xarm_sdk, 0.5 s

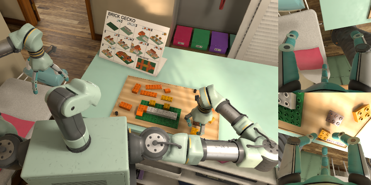R 260 -472 61, -1 0 -100, -48 -87 0, 47, tips 0 -32 146, 28 16 147, -27 16 147. L 451 217 235, 0 0 -100, 0 -100 0, 142, tips 0 82 147, 71 -41 147, -71 -41 147. Base. Camera -279 -141 970, 65 -6 -76, -7 -100 2
right.set_servo_cartesian([260.3, -472.2, 60.5, 180.0, 0.3, -29.0])
right.set_gripper_position(284)
right.move_thumb(0.0, -31.8, 146.2)
right.move_index(27.8, 15.5, 146.6)
right.move_middle(-27.2, 16.0, 146.6)
left.set_servo_cartesian([450.7, 217.4, 234.5, -179.9, 0.1, 0.0])
left.set_gripper_position(850)
left.move_thumb(0.0, 82.0, 146.6)
left.move_index(71.1, -41.0, 146.5)
left.move_middle(-71.1, -41.0, 146.5)
base.move(0.0, 0.0, 0.0)

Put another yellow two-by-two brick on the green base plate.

right.set_servo_cartesian([258.2, -472.9, 29.5, 179.9, 0.3, -29.1])
right.set_gripper_position(232)
right.move_thumb(0.0, -27.8, 146.2)
right.move_index(22.8, 13.5, 146.6)
right.move_middle(-23.1, 12.9, 146.6)
left.set_servo_cartesian([450.4, 217.5, 234.8, -179.9, 0.2, 0.0])
base.move(0.1, 0.0, 0.0)
